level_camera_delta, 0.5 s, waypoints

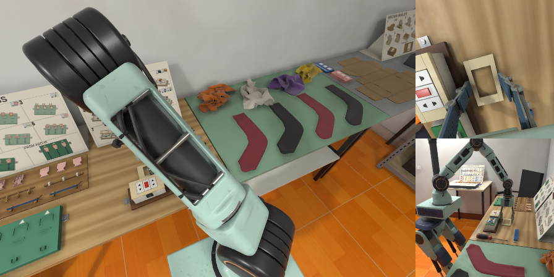R -234 665 419, 0 100 0, -40 0 92, 66. Base. Camera 688, 0 76 65, 100 0 0

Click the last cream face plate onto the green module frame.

R500488500500500500490
